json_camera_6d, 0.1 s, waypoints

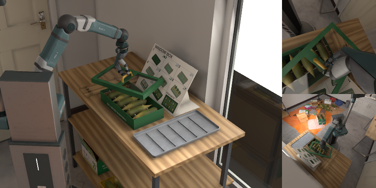R -88 -119 2349, 49 86 13, -65 26 71, 8, tips 15 34 124, 23 56 125, 7 56 125. Base. Camera 2199, 0 -84 -54
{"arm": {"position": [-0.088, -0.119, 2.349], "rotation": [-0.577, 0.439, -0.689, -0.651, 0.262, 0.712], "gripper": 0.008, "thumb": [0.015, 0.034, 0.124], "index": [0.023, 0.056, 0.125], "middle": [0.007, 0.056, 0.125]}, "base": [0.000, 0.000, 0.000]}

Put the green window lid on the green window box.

{"arm": {"position": [-0.039, -0.075, 2.312], "rotation": [-0.755, 0.351, -0.554, -0.524, 0.186, 0.831], "gripper": 0.000, "thumb": [0.016, 0.044, 0.120], "index": [0.022, 0.050, 0.123], "middle": [0.006, 0.053, 0.123]}, "base": [0.000, 0.000, -0.001]}
